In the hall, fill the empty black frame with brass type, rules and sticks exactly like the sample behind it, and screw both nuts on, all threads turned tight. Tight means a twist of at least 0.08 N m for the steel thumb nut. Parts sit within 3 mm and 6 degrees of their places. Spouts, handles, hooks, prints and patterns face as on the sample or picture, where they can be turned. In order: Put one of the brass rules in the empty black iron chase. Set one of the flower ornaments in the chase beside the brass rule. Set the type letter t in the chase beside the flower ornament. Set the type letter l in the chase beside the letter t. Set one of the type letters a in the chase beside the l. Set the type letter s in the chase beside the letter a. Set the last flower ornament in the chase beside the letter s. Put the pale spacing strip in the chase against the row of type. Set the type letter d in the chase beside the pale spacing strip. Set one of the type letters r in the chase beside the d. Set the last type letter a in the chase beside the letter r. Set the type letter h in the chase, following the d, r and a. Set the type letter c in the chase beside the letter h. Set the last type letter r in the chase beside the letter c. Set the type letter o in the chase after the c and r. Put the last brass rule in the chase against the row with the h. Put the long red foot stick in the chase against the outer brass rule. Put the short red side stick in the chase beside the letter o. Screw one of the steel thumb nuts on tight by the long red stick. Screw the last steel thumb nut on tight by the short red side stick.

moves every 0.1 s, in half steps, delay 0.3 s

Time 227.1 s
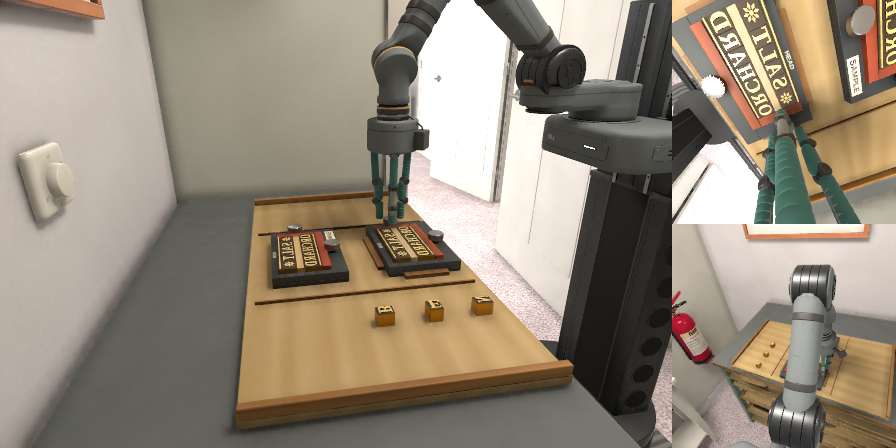C522 R526579465500600500414499449033e562460477

R500500500500608500500
R500500500500608500500
R500500500500608500500
R500500500498610499500
R500500500498610499500
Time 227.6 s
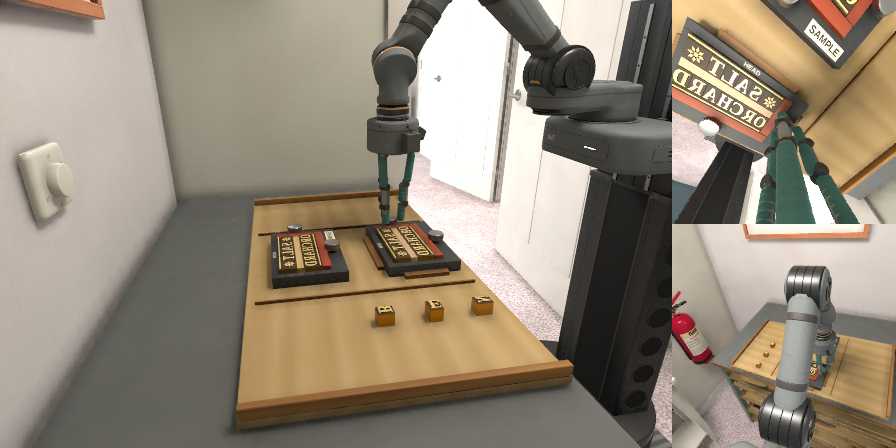C522 R526579465500600500403500526028e564461474

R500500500500608500500
R502500501500608500500
R502500501500610500500
R502500501500610500500
R502500501500608500500
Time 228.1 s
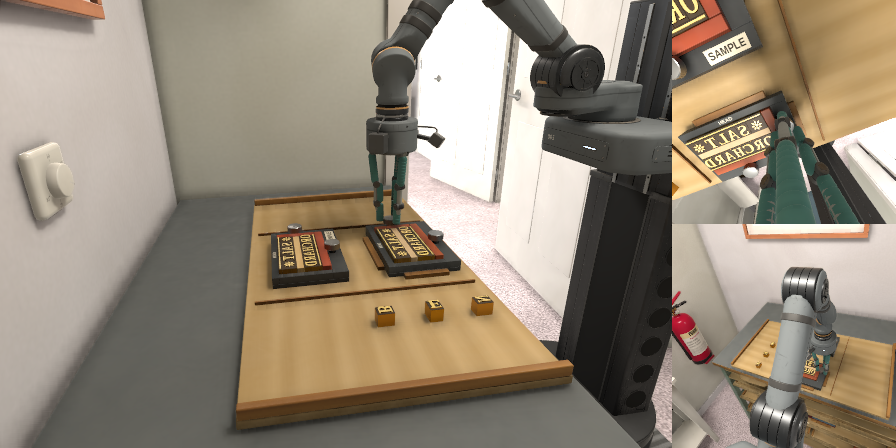C522 R526579465500600499471501596028e565461472

R502500501500608500500
R502500501500608500500
R502500501500610500500
R502502501500610500500
R502502501498608499500
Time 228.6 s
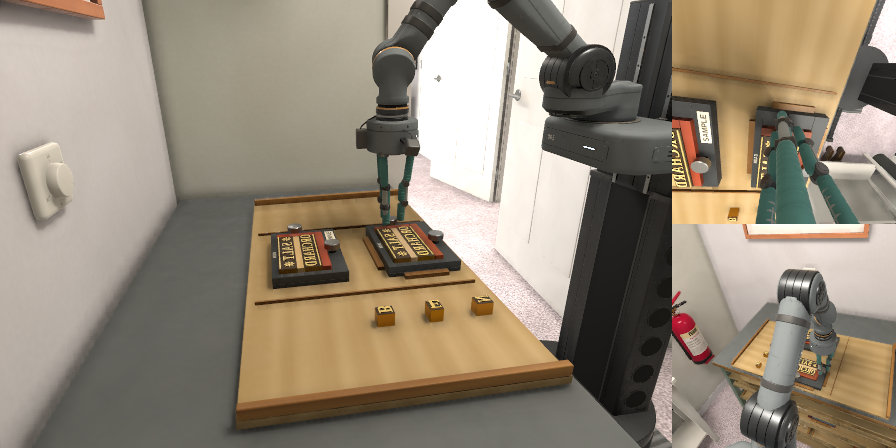C522 R525579465500600499567501574028e566463471

R502502501498608499500
R502502501500610500500
R502502501500608500500
R502502501500596500500
R502502501501582498500
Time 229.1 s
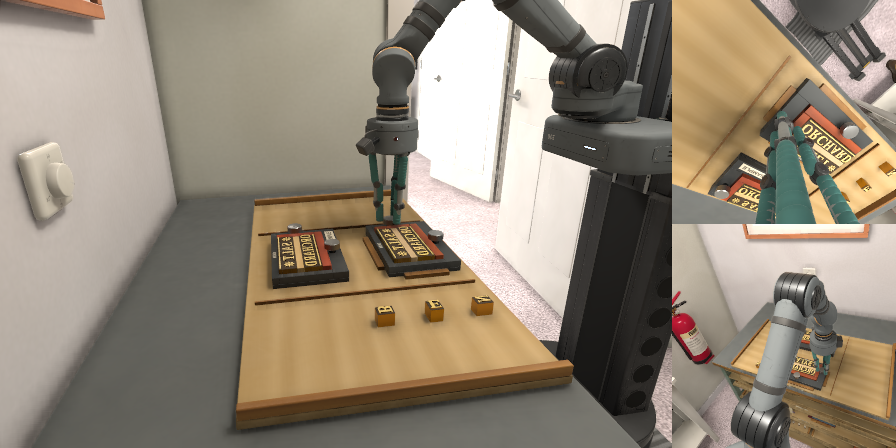C522 R525579465499600499598500481028e568464469

R502500501499570497500
R502500501498562499500
R502500501500556500500
R502500501500546500500
R502500501500528500500
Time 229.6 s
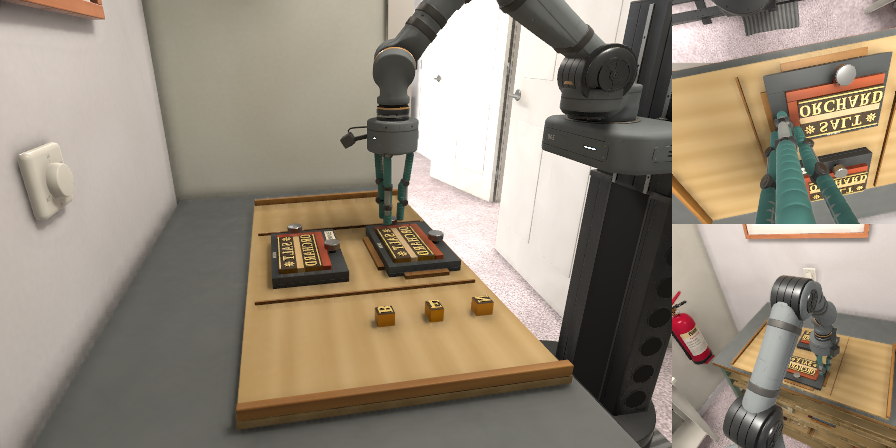C522 R525579465499600499555500417028e569465468

hold
hold
R502500501501500498510
R502500501501500498509
hold
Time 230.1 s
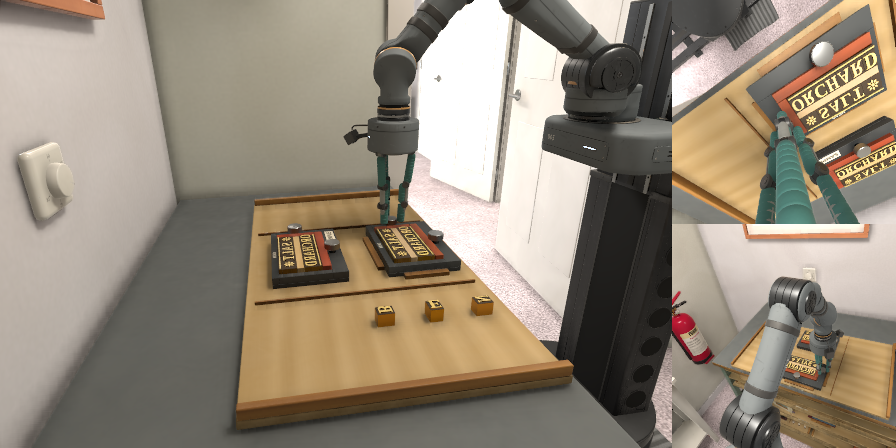C522 R525579465499600499531499405028e570465468

hold
hold
R500488500
R502470501
R510442503
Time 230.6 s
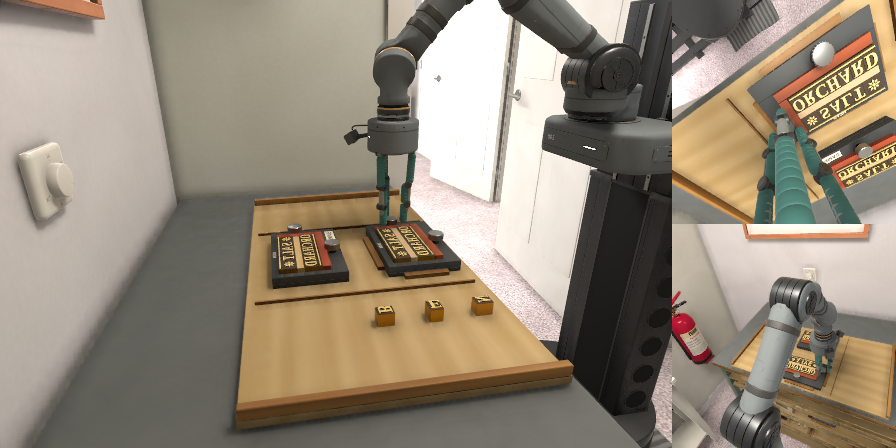C522 R526579465499600499530500405037e570466468

R522418506
R543404513
R563404518
R574418520
R574436520
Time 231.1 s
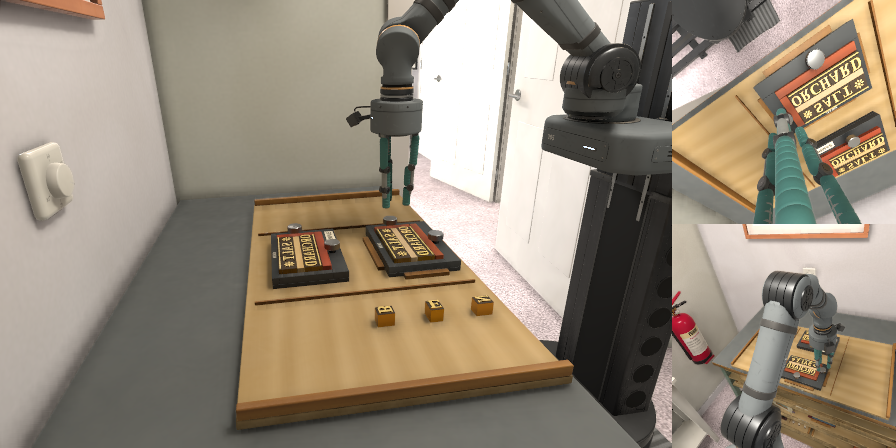C522 R529564466499600499531500405037e580455469

R558460515
R538478510
R518492506
hold
hold
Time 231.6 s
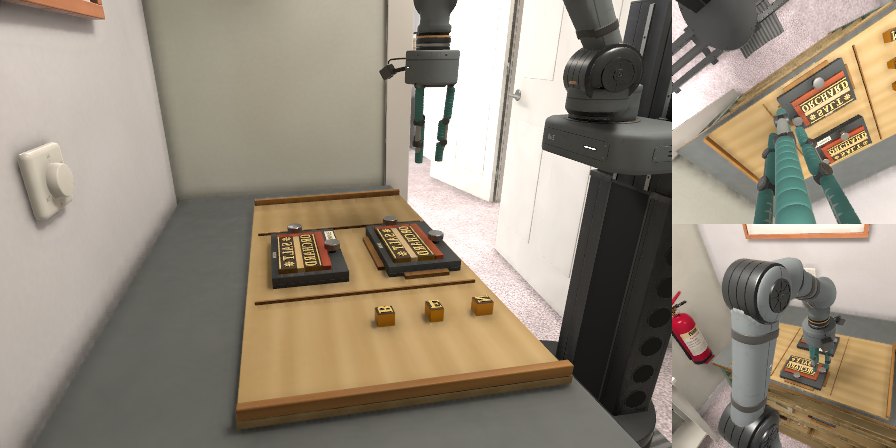C522 R546547471498600499531500405037e599444471

hold
hold
hold
hold
hold
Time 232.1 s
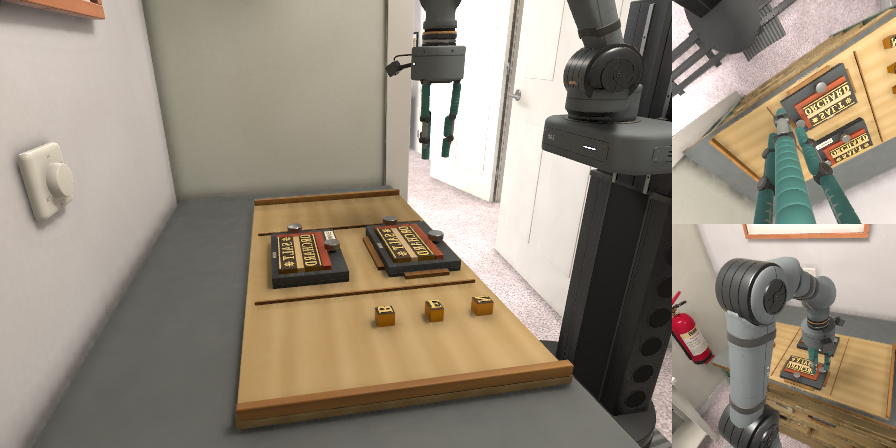C522 R547546471499600499531500405037e599444471

hold
hold
hold
hold
hold
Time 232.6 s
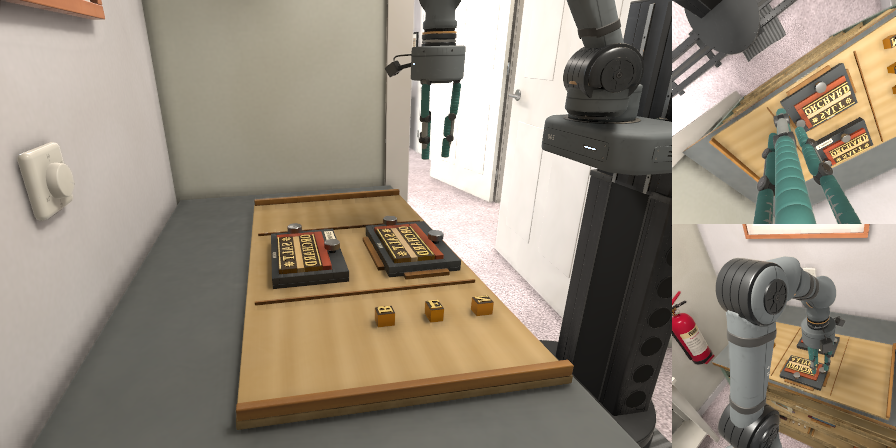C522 R547546471499600499531500405037e599444471

hold
hold
hold
hold
hold
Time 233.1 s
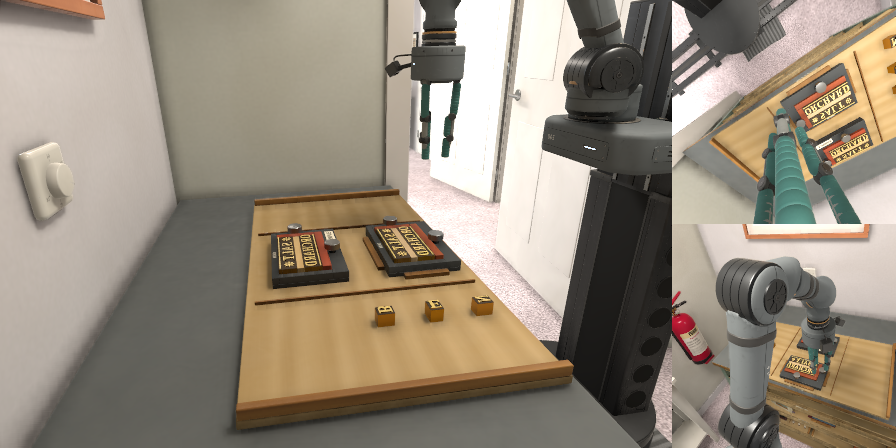C522 R547546471499600499531500405037e599444471

done
